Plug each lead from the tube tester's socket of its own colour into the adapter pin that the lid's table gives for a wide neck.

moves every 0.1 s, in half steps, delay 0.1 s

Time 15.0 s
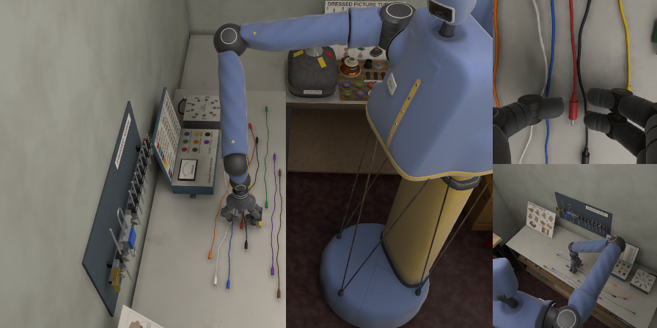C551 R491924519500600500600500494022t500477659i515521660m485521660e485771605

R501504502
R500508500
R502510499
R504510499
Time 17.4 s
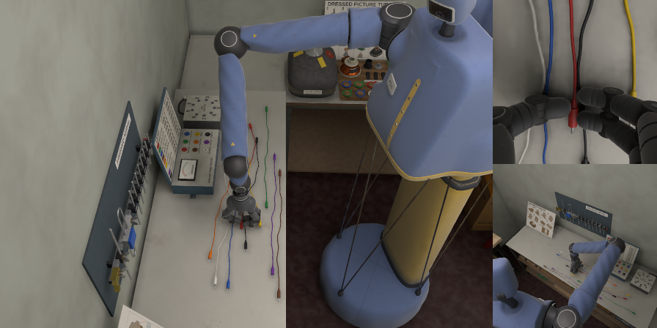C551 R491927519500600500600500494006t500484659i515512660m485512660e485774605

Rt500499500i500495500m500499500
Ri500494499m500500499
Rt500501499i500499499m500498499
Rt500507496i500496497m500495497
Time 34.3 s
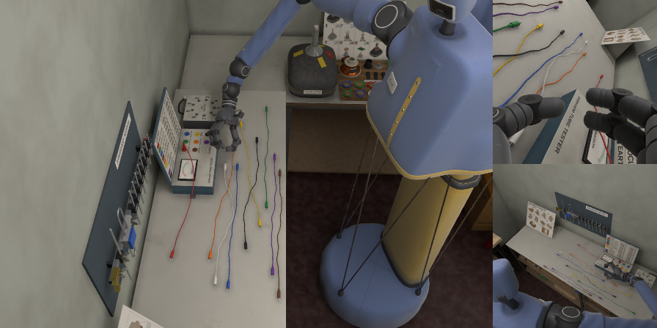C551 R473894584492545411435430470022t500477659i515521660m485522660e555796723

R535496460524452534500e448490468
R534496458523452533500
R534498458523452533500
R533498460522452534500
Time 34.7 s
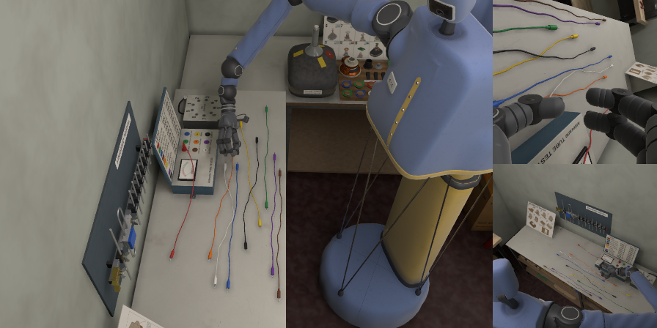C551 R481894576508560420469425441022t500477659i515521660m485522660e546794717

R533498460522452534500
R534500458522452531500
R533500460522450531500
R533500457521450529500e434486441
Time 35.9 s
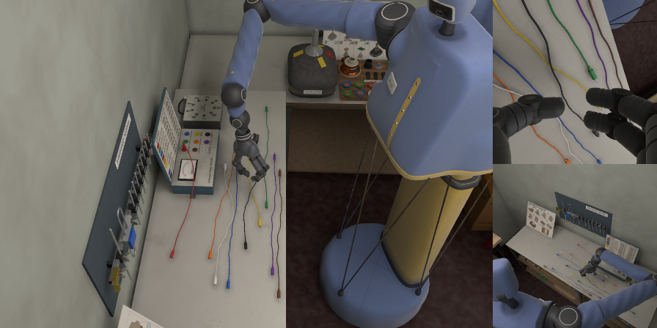C551 R502898552515595473581473449022t500477659i515521660m485522660e508789678

R540516452522452521500e440486378
R536518455521456519500e442466370
R532520462519464516500e453466382
R525520470516472513500e464472398
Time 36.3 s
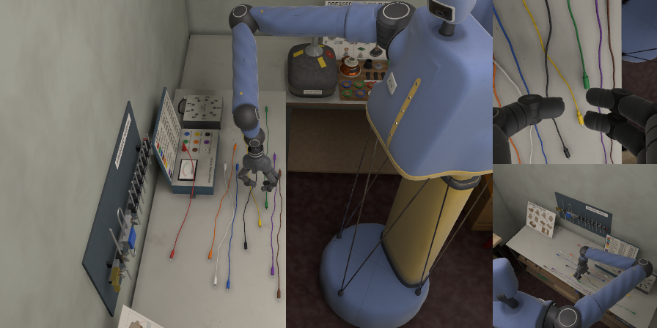C551 R509902543505600492597493478022t500477659i515521660m485522660e495785652

R518520480510484507500e477478430
R514518488e489488461
R507512495e497496482
R503504498500500500500e500502497
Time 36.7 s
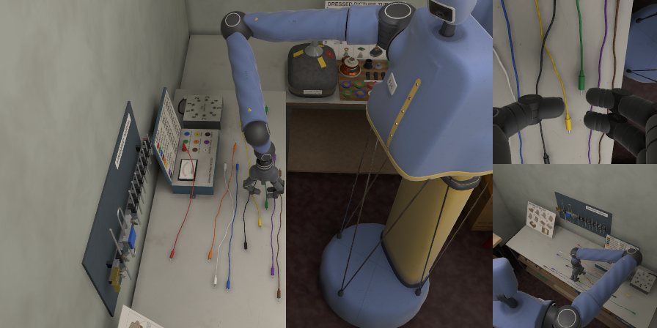C551 R512907539500600500600500491022t500477659i515521660m485522660e489780636

hold
hold
R506506501
R507514507500498500500
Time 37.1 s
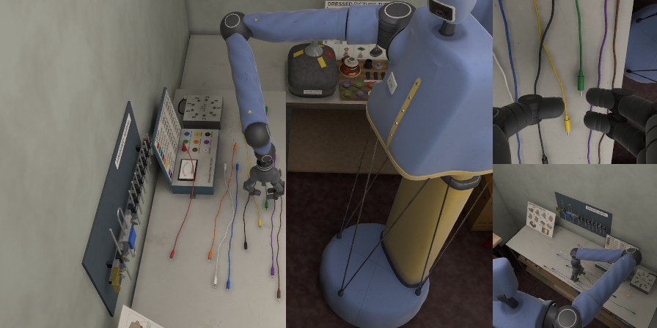C551 R513908539500600500600500492022t500477659i515521660m485522660e489780635

R510528515500496500500
R511538519500496500500
R512544516500494500500
R511544512500494500500
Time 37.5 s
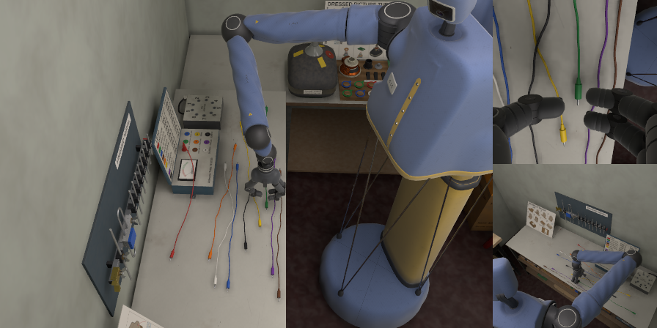C551 R514914542500600500600500494022t500477659i515521660m485522660e490784637

R509540509500496500500
R506536505500496500500
R503526500
R503518498
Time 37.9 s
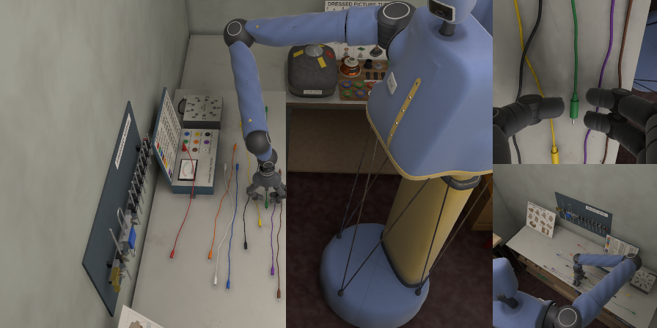C551 R515923544500600501600500497022t500477659i515521660m485522660e492790638

hold
hold
hold
R503500500e500496503
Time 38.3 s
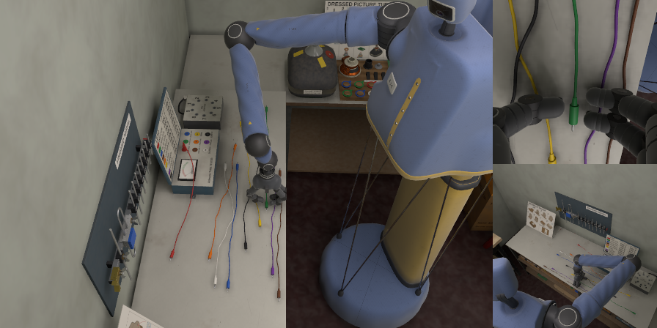C551 R516926544500600500600500498022t500477659i515521660m485522660e492792638

hold
R502502499
R503504498
R504506499
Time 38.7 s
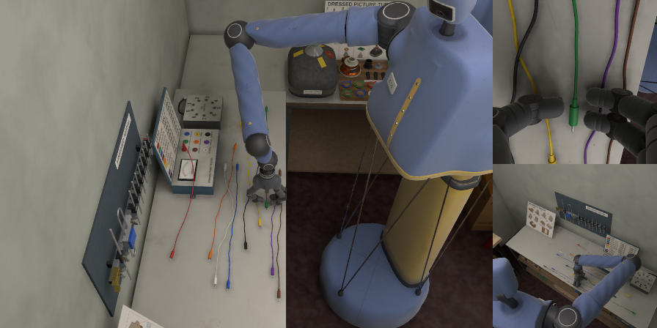C551 R516926544500600500600500498022t500477659i515521660m485522660e492791638

R502504499
R502504499
R502504499
R502504499
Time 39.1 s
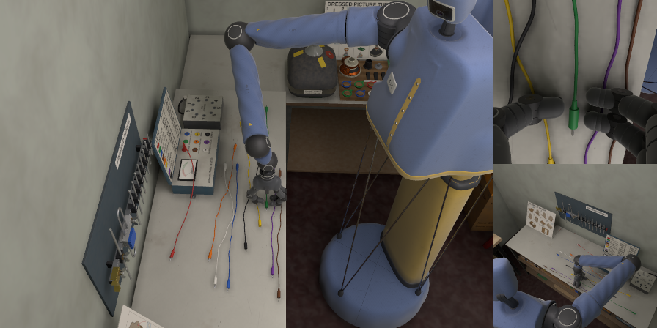C551 R516928544500600500600500498022t500477659i515521660m485522660e492792637

R502498499
hold
Ri500500501
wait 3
R502502499
R502504499t500504500i500496500m500496500
Ri500495500
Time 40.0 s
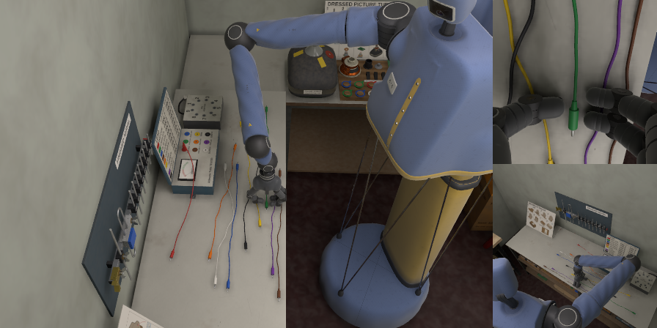C551 R516928544500600500600500498022t500477658i515522660m485522660e492793637

Rt500504500m500495500
Rt500503500i500495500m500496500
Rt500503501i500496501m500496501
Ri500496501m500496501
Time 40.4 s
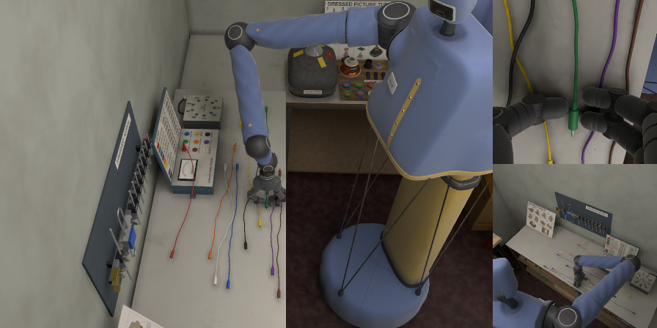C551 R516928544500600500600500498013t500481658i515517660m485517659e492793637

Rt500503501i500496501m500496501
Rt500503500i500495500m500495500
Rt500501500i500495500m500498500
Rt500498500i500495500m500501500
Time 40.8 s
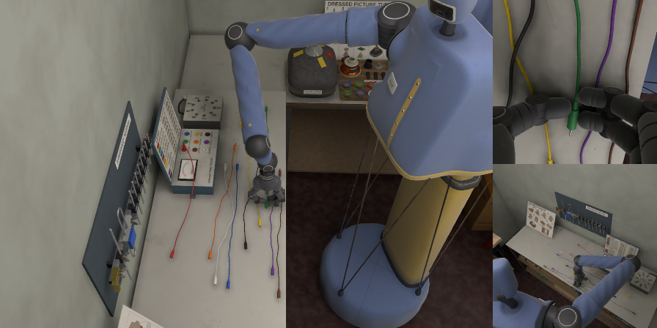C551 R516928544500600500600500498006t500485659i515513660m485513660e492793637

Ri500495500m500501500
Ri500495500
Ri500495500
Ri500495500
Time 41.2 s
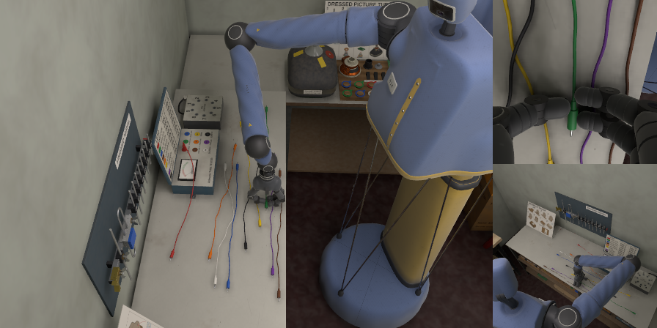C551 R516928544500600500600500498005t500483658i515508660m485513660e492793637

Ri500495500
Rt500503499i500498499m500498499
Rt500509496i500495496m500494497
Rt500514493i500491494m500489495
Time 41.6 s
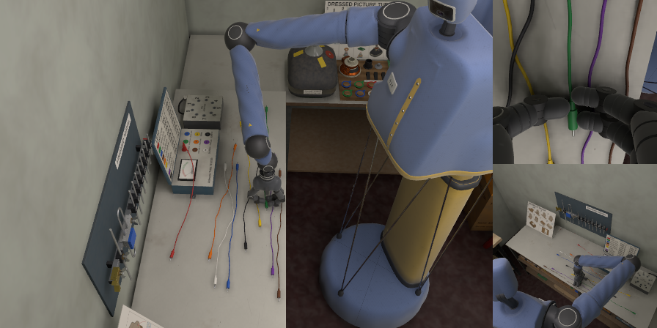C551 R516928544500600500600500498004t500483658i515505660m485513659e492793637

Rt500514492i500490494m500488494
Rm500488495
hold
R503496500t500512493
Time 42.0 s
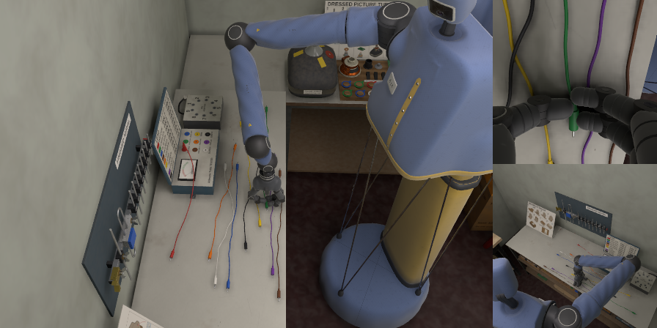C551 R516928544500600500600500498000t500487657i515504659m485513659e492793637

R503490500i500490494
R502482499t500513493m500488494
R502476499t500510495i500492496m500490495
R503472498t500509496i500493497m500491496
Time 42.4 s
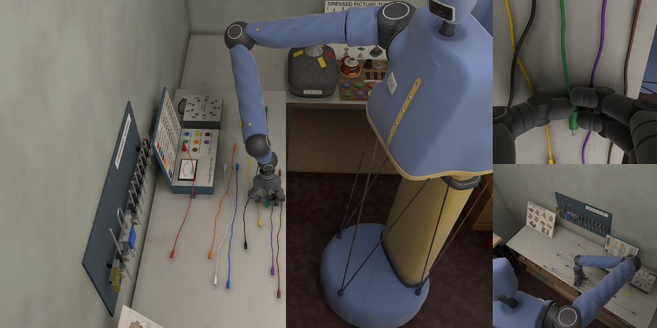C551 R516926544500600500600500498000t500487657i515504658m485513660e492792638

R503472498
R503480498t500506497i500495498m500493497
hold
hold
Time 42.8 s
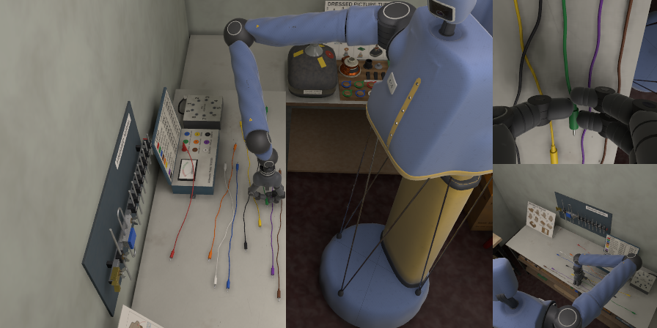C551 R516922544500600500600500498000t500487658i515504660m485513660e491789638

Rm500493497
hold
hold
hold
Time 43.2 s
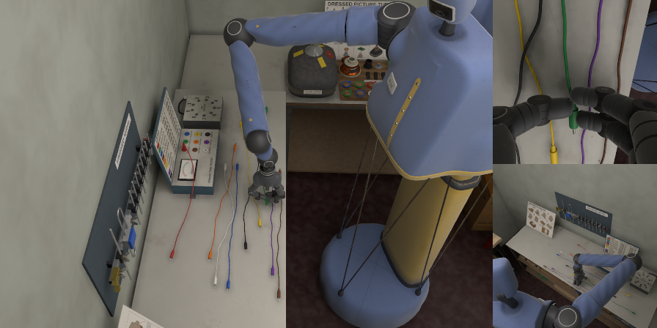C551 R516922544500600500600500498000t500486658i515504660m485512660e491789638

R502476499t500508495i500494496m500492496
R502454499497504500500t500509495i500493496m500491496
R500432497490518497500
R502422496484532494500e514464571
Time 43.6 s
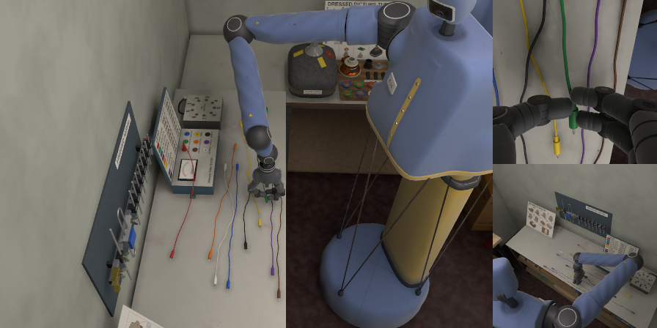C551 R516916544500600499600499495000t500486658i515504660m485512660e491786640

R498416487479544491500t500511494i500492495m500490495
R494414475475550489500t500513493i500490494m500488494
R493420466475552486500t500515491i500489493m500487493
R492424461474552484500t500517490i500487492m500485492
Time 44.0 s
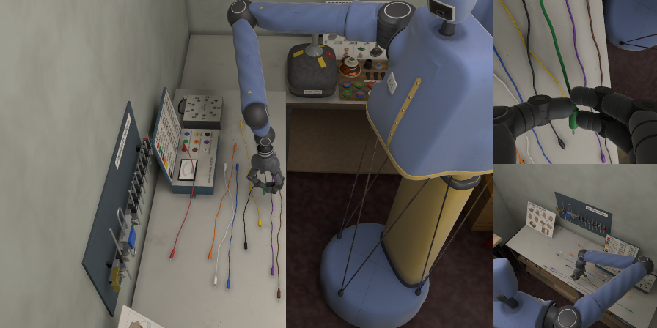C551 R515898540504598482593490464000t500487659i515504660m485512660e495780655

R491430460473554480500t500518487i500486490m500483490e531498571
R492434461472552478500t500520486i500484489m500481489e533500570
R492436461472550478500
R494438460473550475500
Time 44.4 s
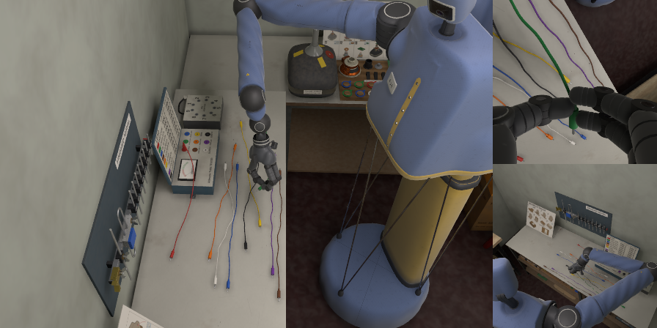C551 R512883531506592462570468436000t500487659i515503660m485512660e500779668

R493438459471550474500
R493442459472548471500
R493442459471546469500
R493442459472546468500e532524546
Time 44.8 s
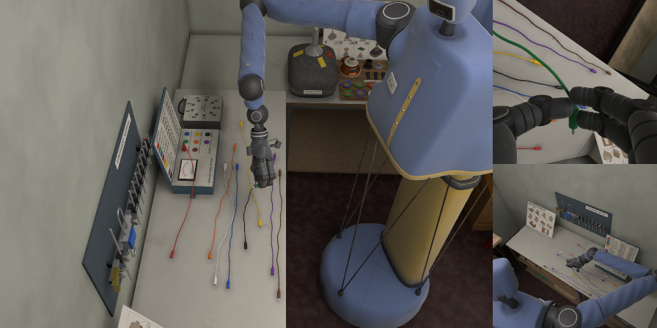C551 R510871522506582443535444425000t500487659i515503660m485512660e506782678

R494442460471544466500e532522541
R494444460470542465500
R493444459469540463500
R494442457469540460500
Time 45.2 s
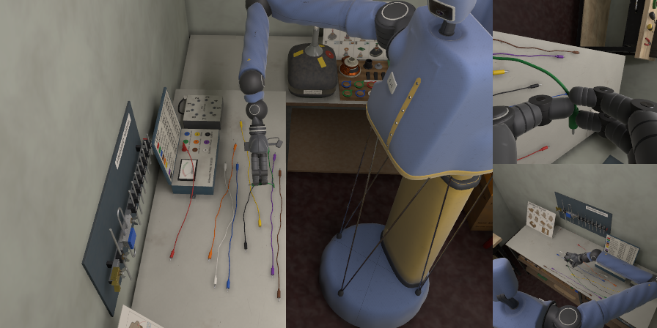C551 R508858513504567426494426433000t500487659i515503660m485512660e512787685

R493440456469536460500
R493438456468534459500
R493438456468532459500e520536511
R494436453467530457500e516536506
